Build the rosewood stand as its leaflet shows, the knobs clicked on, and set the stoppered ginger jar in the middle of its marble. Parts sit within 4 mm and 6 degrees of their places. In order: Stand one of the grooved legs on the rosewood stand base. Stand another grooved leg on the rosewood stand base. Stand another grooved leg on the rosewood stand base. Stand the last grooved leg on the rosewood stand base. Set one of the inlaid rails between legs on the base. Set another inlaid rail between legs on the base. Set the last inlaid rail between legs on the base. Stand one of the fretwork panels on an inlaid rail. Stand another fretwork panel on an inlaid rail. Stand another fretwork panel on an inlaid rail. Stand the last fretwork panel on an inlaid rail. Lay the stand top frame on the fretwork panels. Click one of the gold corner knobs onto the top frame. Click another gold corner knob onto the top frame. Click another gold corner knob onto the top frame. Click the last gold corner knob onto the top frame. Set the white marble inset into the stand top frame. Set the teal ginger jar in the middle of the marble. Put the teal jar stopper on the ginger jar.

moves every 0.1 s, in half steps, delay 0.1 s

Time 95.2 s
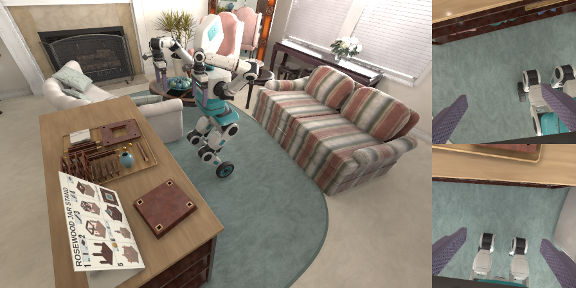C542 R419661567500600500451500587128e430613639 L484658523500600500451500587128e557611529

hold
R500496500 L500496500
R500488500e500488500 L500488500e500488500
R500476500e498474501 L500476500e500474500
R500466500e498462501 L500466500e500464500
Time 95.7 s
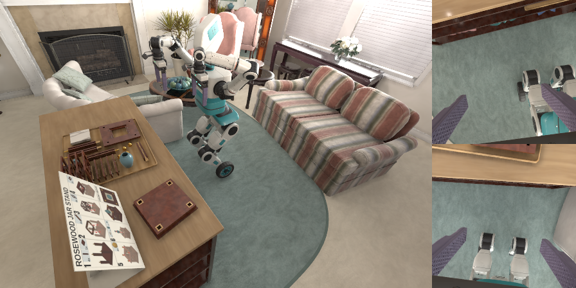C542 R419659567500600500451500587128e431612639 L484657523500600500451500587128e556610529

R500456500e502460499 L500456500e500458500
R500448500e504458495 L500448500e496456502
R500452500e503460496 L500452500e498458501
R500460500e500460500 L500460500e500460500
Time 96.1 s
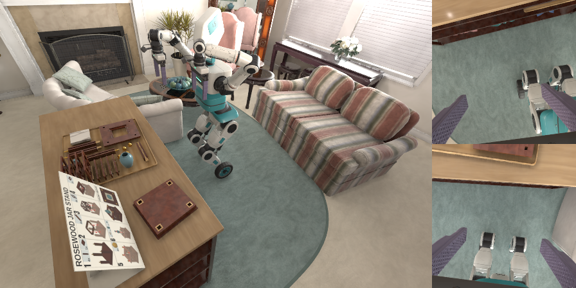C542 R419649567500600500451500587128e431603638 L484647523500600500451500587128e556601529

R500462500e500460500 L500462500e500460500
R500460500e500460500 L500460500e500460500
R500458500e500460500 L500458500e500460500
R500462500e498460501 L500462500e500460500
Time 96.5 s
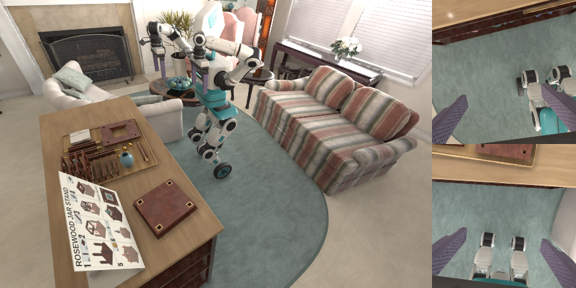C542 R419639567500600500451500587128e431594638 L484637523500600500451500587128e556592529

R500464500e498460501 L500462500e500460500
R500462500e500460500 L500462500e500460500
R500458500e502460499 L500458500e500460500
R500460500e500460500 L500460500e500460500
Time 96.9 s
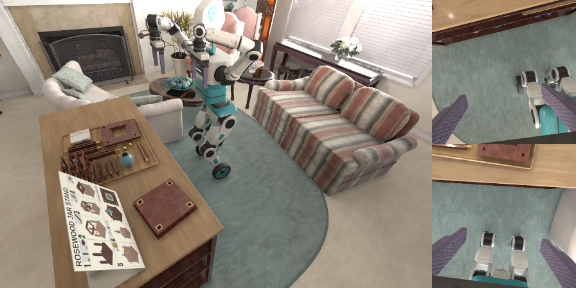C542 R419630567500600500451500587128e431585638 L484628523500600500451500587128e556583529

R500460500e500460500 L500460500e500460500
R500462500e500460500 L500462500e500460500
R500462500e500460500 L500462500e500460500
R500468500e496460502 L500468500e501462497
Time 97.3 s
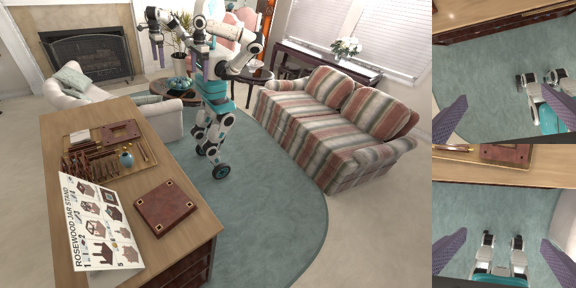C542 R419621567500600500451500587128e431576638 L484619523500600500451500587128e556574529

R500478500e496466505 L500478500e503468496
R500490500e497482504 L500490500
hold
hold
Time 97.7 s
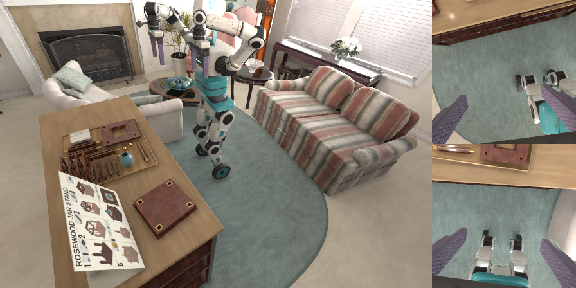C542 R419618567500600500451500587128e430569639 L484615523500600500451500587128e557567529

hold
hold
hold
B505500500
B515500499
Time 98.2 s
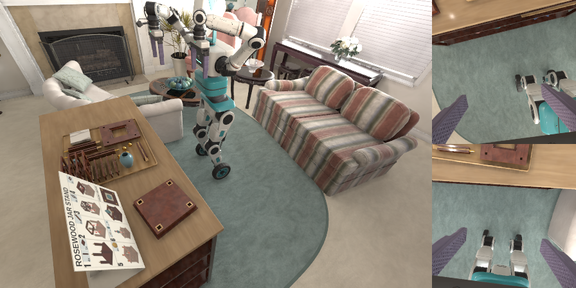C542 R419617567500600500451500587128e430569639 L484615523500600500451500587128e557567529

B527500497
B539500496
B548500496
B555500495
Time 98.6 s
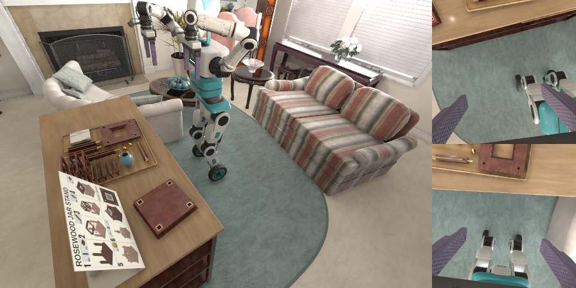C542 R410617563500600500451500587128e421569634 L474615518500600500452500588128e546568523

B560499494
B563499494
B563500495
B560500495
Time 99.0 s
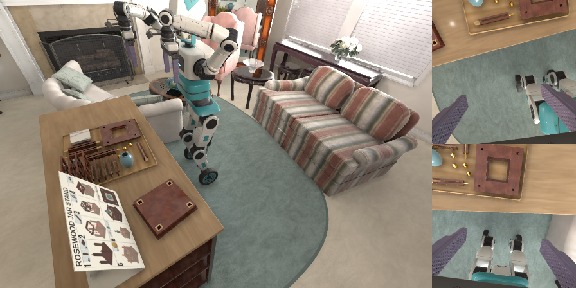C542 R382617550500600500453500588128e398569623 L445615504500600500453500588128e522568510

B554500495
R503498501 B547500496
B538500497
B527500497
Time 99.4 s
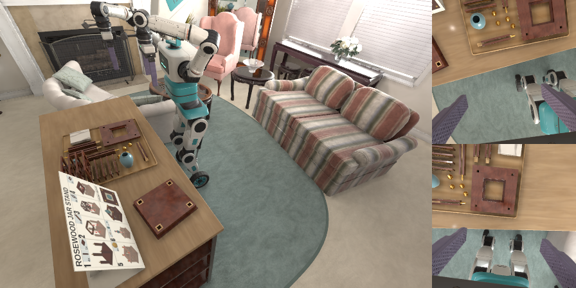C542 R362617541500600500454500589128e377570613 L425615494500600500454500589128e498567497

B515500498
hold
hold
hold
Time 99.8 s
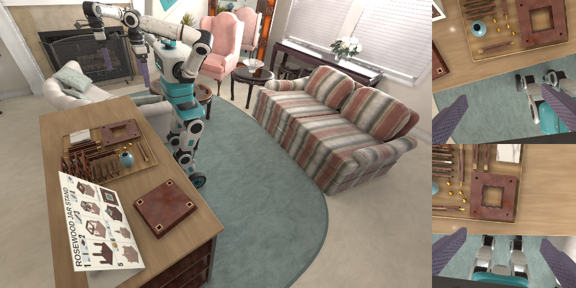C542 R355617538500600500455500589128e369570609 L418615491500600500455500589128e490567494

hold
hold
hold
hold
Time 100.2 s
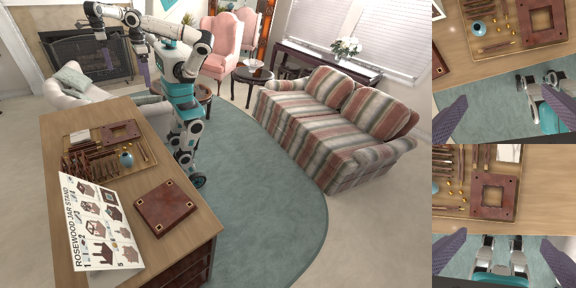C542 R355617538500600500454500589128e370570610 L418615491500600500455500589128e491567494

hold
B500500503
B500500511
B500500520
B500500528
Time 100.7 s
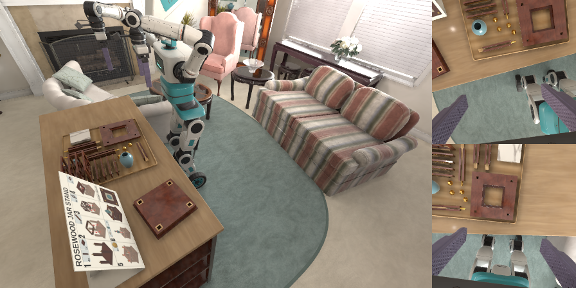C542 R356617537500600500453500588128e370570608 L420615491500600500454500589128e492567494

R502500499 L502500499 B500500536
R502500499 B500500544
B500500551
L502500499 B500500558
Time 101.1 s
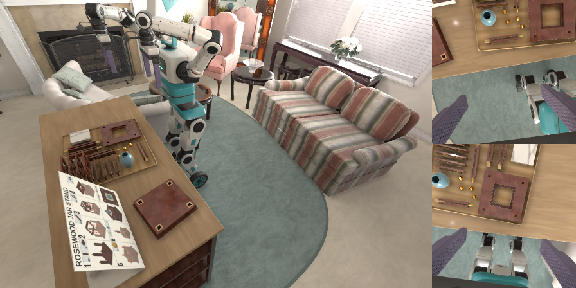C542 R363617527500600500444500583128e369570600 L431615488500600500444500583128e503568500

B500500564
R502500499 B500500568
B500500572
B500500576
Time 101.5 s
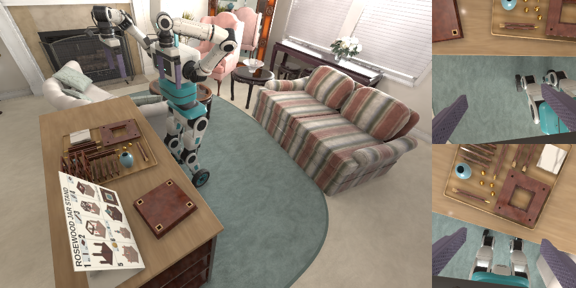C542 R376617514500600500431500572128e370570584 L450615487500600500431500573128e521568512

L503500501 B500500579
B500500580
B500500580
B500500579
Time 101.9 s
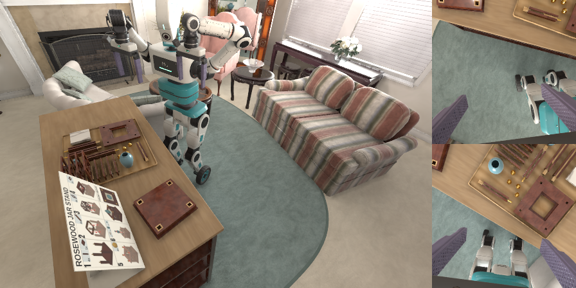C542 R401617498500600500414500551128e376570566 L480615491500600500414500552128e540568532

B500500577
B500500575
B500500572
B500500567
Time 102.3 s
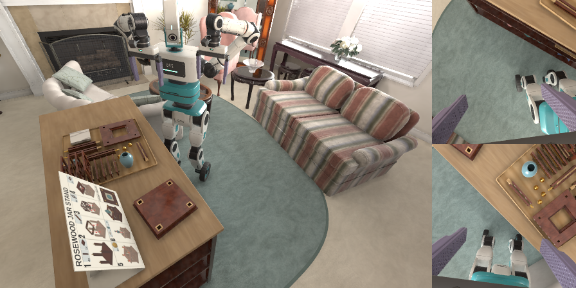C542 R426617489500600500404500529128e385570549 L504615502500600500404500529128e553568556

B500500562
L497500499 B500500556
R499500498 B500500549
B500500542
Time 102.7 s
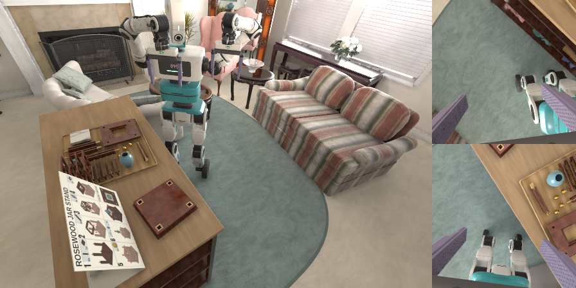C542 R448617487500600500400500510128e396570538 L521615515500600500401500510128e559568577

B500500534
R498500501 B500500526
B500500517
R497500499 L499500498 B500500509
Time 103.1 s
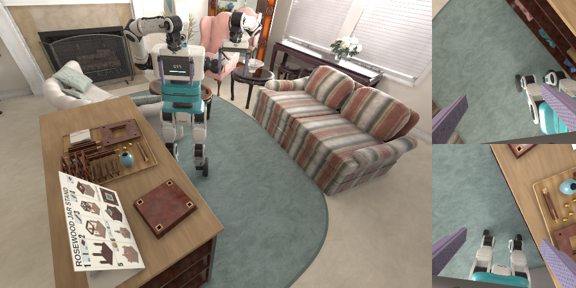C542 R460617488500600500400500499128e402570532 L530615523500600500400500499128e560568589

hold
hold
hold
hold
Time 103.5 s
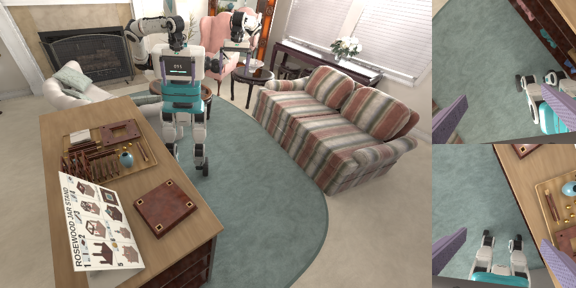C542 R461617488500600500400500497128e403570532 L531615524500600500400500498128e560568591

R470518498500488500460
R435536496500476500460
R415546492500470500460e406498493
R410550492500468500500e405504495
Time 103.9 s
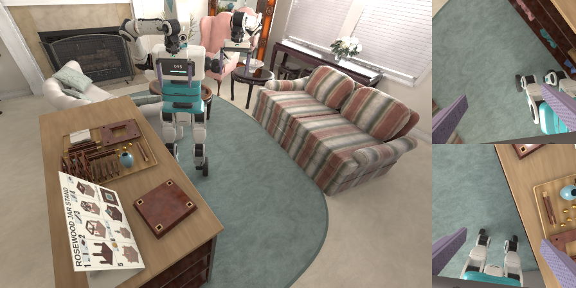C542 R454621487500600500401500488128e394569530 L531615524500600500400500498128e560568591

R411550494500468500460e408512496
R410550492501468502460e411520499
R409550493501468502463e417526500
R409552493500466500500e419528504
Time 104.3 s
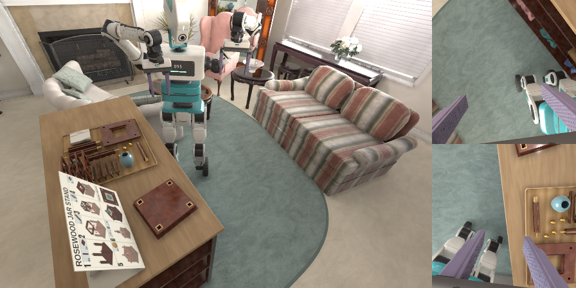C542 R434633485500600500407500464056e373572529 L531615524500600500400500498128e560568591

R409552493500466500500
R410550492501468502500
R410550492501468502500
R410550492501468502500e432538517
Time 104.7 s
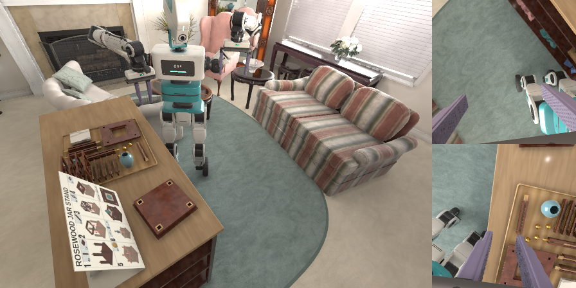C542 R414644484501600500419500441040e355579531 L531615524500600500400500498128e560568591

R409552493501468502500e437536522
R409552493500468500500e440540524
R410552492500466500500e443542525
R410550492499466503500e448544525
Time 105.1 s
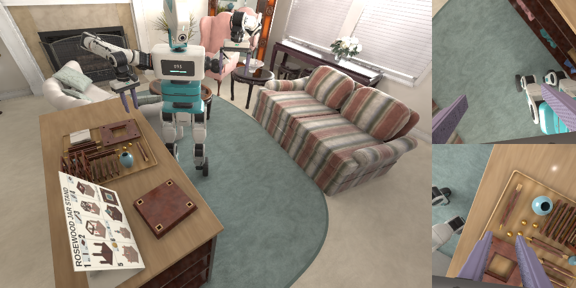C542 R394656482501600500436501423040e340588535 L531615524500600500400500498128e560568591

R409550493499468503500e453542527
R410552495501468502500e457540529
R410550492500466500500e463538528
R410552492500466500500
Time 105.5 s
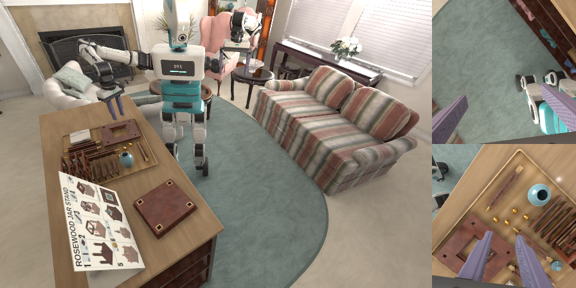C542 R374667481500600500458500409040e329598541 L531615524500600500400500498128e560568591

R410550492498468501500
R410550492498468501500
R410552492499466503500
R409552493499466503500
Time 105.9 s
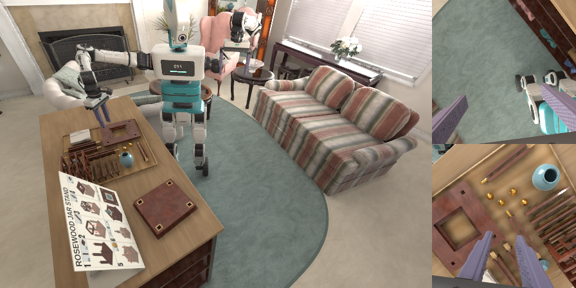C542 R356677479501600500479500402040e322607547 L531615524500600500400500498128e560568591

R409550493500468500500
R410550492500468500500
R410552492499466503500
R410552492498466501500
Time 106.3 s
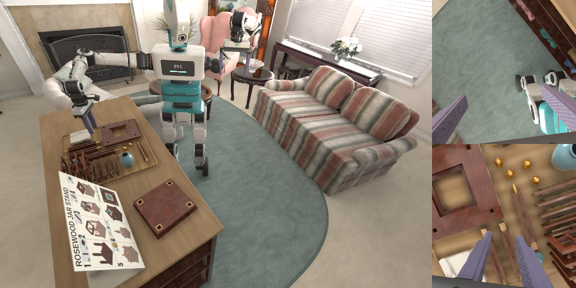C542 R333690477501600501508501400040e319614550 L531615524500600500400500498128e560568591

R410550492498466501500
R410550492498466501500
R415552492498468501500
R419554492499470503500
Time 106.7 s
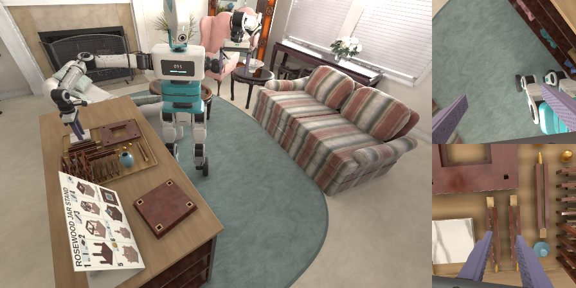C542 R313702476501600500534500406040e319619549 L531615524500600500400500498128e560568591

R438554494499478503500
R463550494498486501500e515518477
R485530497498492501500
R495508498
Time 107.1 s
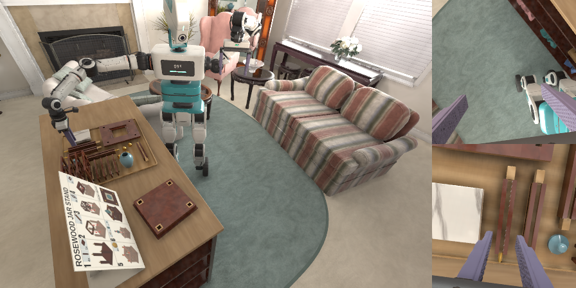C542 R300713475501600501548500412040e322625542 L531615524500600500400500498128e560568591

hold
hold
R502522499
R502544499
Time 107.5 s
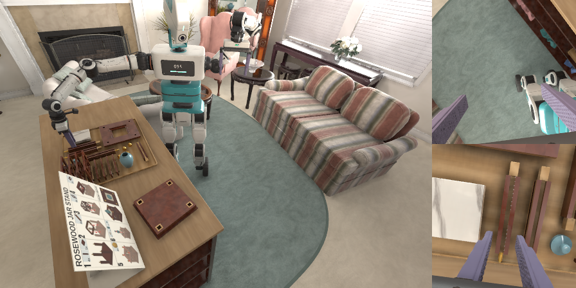C542 R299715474500600500550500414040e322625542 L531615524500600500400500498128e560568591

R499552498
R499548498
R500528500
R500508500
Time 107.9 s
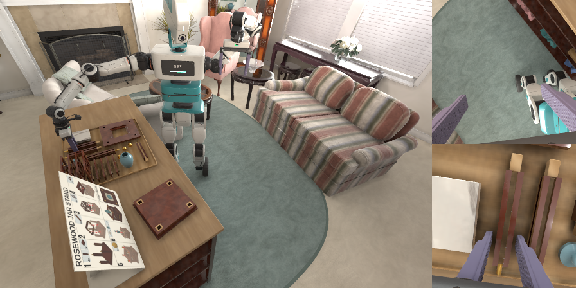C542 R299725474500600500550500414040e324630539 L531615524500600500400500498128e560568591

hold
R500500500500500500460
hold
hold
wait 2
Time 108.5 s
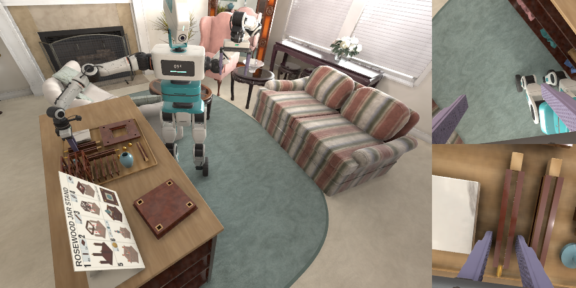C542 R299726474500600500550500413032e325631539 L531615524500600500400500498128e560568591

hold
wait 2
R500468500
R502434499
R500414500
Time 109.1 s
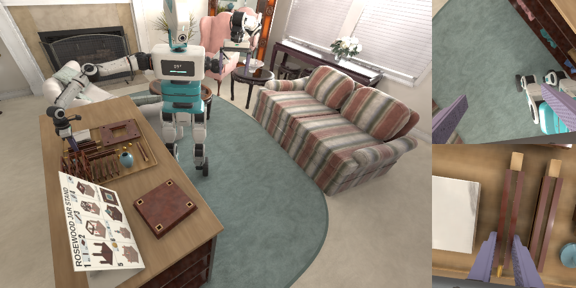C542 R299724474500600500550500414025e324629540 L531615524500600500400500498128e560568591

R500408500e492456515
R500406500
R500408500
R501420502
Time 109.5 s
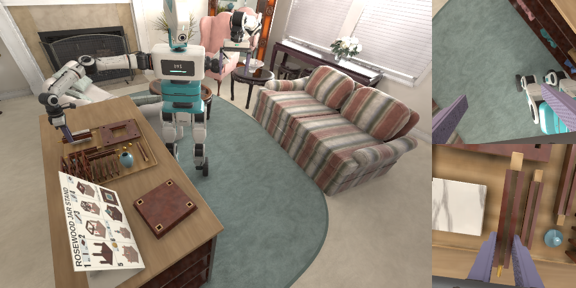C542 R299704474500600500550500414025e321620544 L531615524500600500400500498128e560567591

R501434502
R500462500
hold
hold
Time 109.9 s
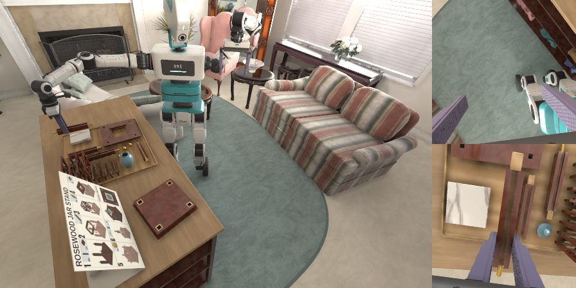C542 R299690474500600500550500413025e321616546 L531615524500600500400500498128e560567591

R500500500
hold
B500500507
B500500520
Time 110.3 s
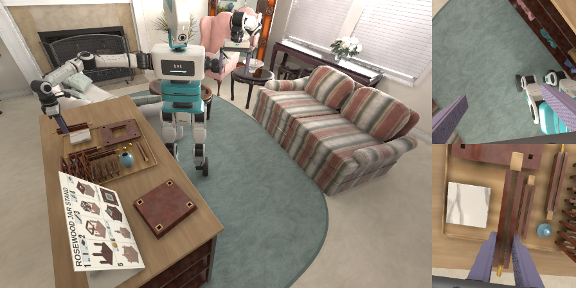C542 R299690474500600500550500414025e321616546 L531615524500600500400500498128e560567591

B500500534
R504498498 L503500501 B500500546
B500500556
R501500497 L501500502 B500500563
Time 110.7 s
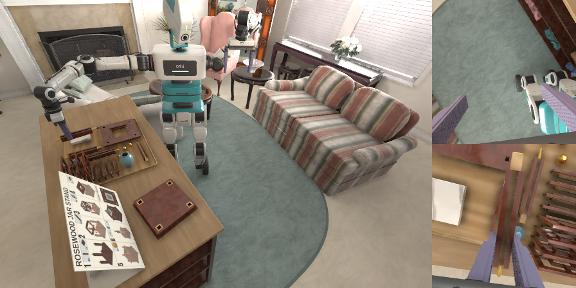C542 R311690460500600500558500419025e326616534 L537615533500600500401500488128e560567602

R501500497 B500500569
B500500572
L501500502 B500500572
B500500569
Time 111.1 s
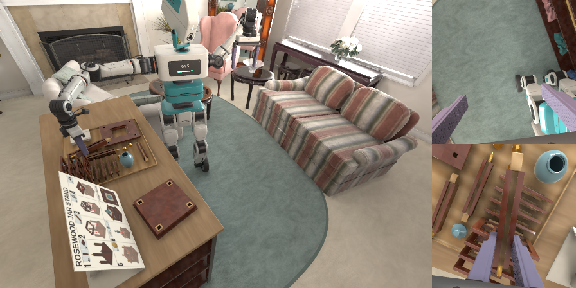C542 R348690431500600500576500435025e343616509 L550615556500600500406500465128e557568625

B500500563
B500500555
B500500544
R498500501 L499500498 B500500532
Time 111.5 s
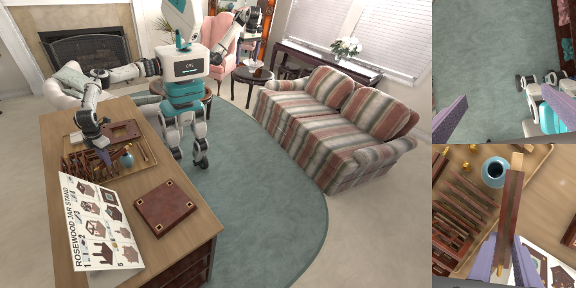C542 R381690416500600500587500450025e362616490 L556615576500600500414500448128e549568646

B500500519
R496500502
L499500498
hold
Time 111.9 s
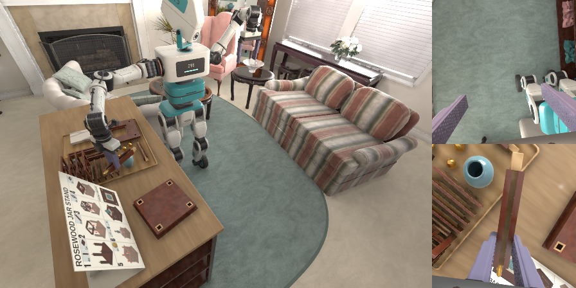C542 R389690413500600500589500454025e369616485 L557615581500600500417500444128e546568653

hold
R500498500
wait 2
R534500487488488490500
R568500474476476479500
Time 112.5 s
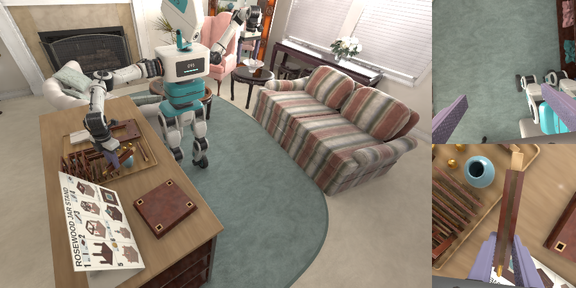C542 R389690413500600500589500454025e368616485 L557615580500600500417500444128e546567652

R585498469469470475500
R592496465465466476500
R594494465460466476500
R594494465458466476500
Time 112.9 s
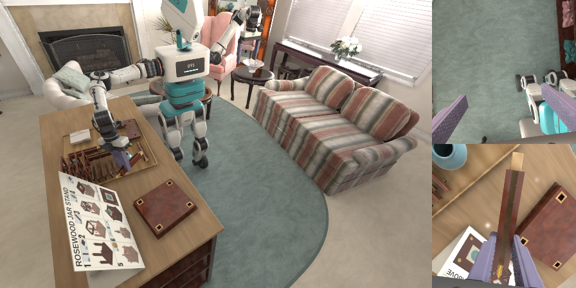C542 R406689406518596480595477477025e363619488 L557615580500600500417500444128e546567652

R594494465458468479500e488508508
R595492466455470483500
R595490466453472484500
R593490467451474485500
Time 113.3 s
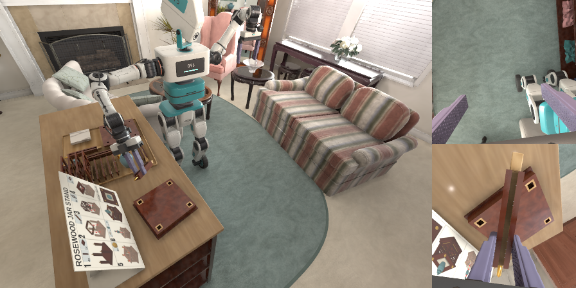C542 R424688400537584461592462506025e360621490 L557615580500600500417500444128e546567652

R592490465450476486500
R589490467452478489500
R570492475460484492500
R552492482468488494500
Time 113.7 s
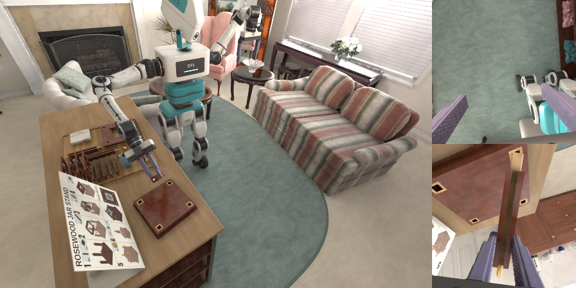C542 R447686391556558441583462541025e364625487 L557615580500600500417500444128e546567652

R545494486473490496500
R545494488475492495500
R545494488473494496500e510572502
R540494486474496498500e512580505
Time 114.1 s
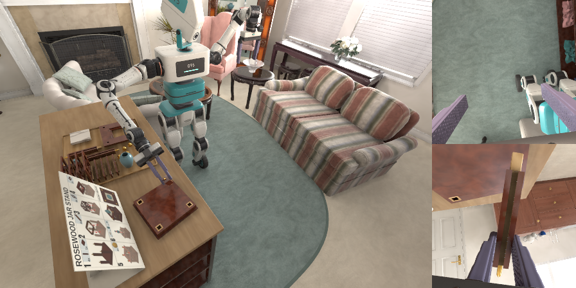C542 R459684388563542435577470556025e369630484 L557615580500600500417500444128e546567652

R543490482471496497500e520588508
R538494482471496497500e528580506
R544490481469496496500
R557488479463496494500
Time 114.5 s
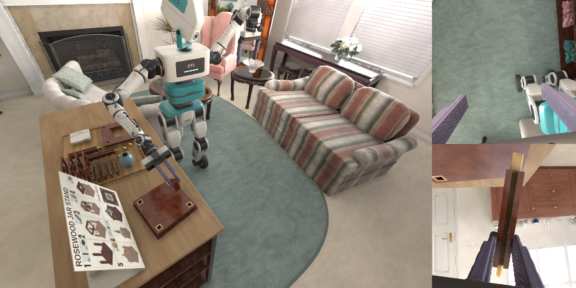C542 R468683385567527431575480564025e373647485 L557615580500600500417500444128e546567652

R559494479460496496500
R551508480465498498500
R540518486471500497500
R522512495483502498500
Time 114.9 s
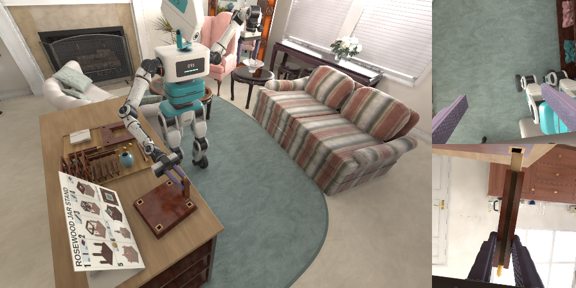C542 R479682381570508429572494569025e389666489 L557615580500600500417500444128e546567652

R509504500
R502496499
hold
hold
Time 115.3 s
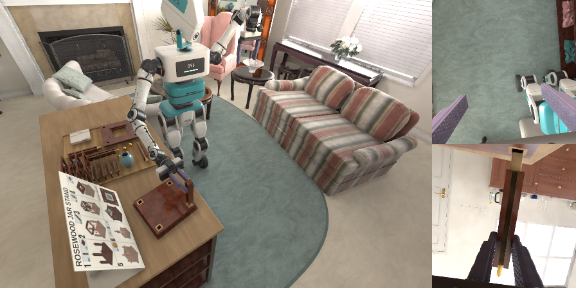C542 R483685380569500428572500569025e396672491 L557615580500600500417500444128e546567652

hold
hold
R500498500
R500498500
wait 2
R498500501
R497504504
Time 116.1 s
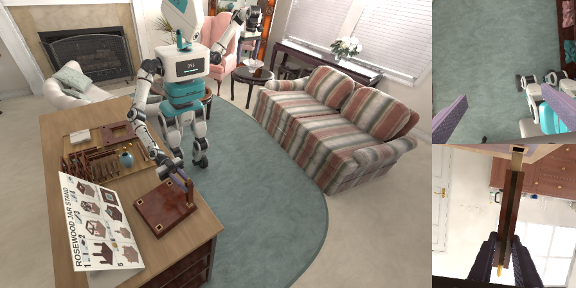C542 R483685380569500428572500569025e396671491 L557615580500600500417500444128e546567652

R497508504
R498510501
R500510500
R500510500
